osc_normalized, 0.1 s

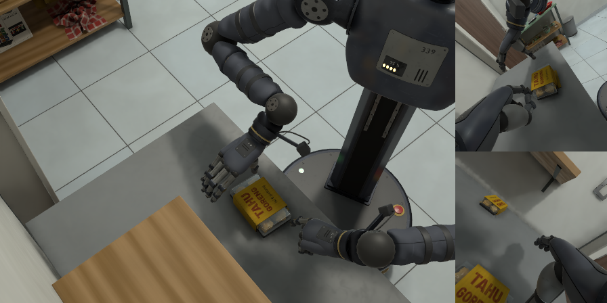R 421 -268 132, 22 -12 -97, 89 -37 25, 96, tips 15 -24 116, 21 118 117, 4 118 118, -12 119 114, -28 112 96. L 474 -41 118, -1 -8 -100, 18 98 -8, 0, tips 32 -78 94, 29 -110 121, 5 -40 64, -10 -38 59, -22 -38 55. Base. Camera 988 -32 1309, -47 -21 -86, -43 90 1

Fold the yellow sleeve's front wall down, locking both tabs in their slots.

done
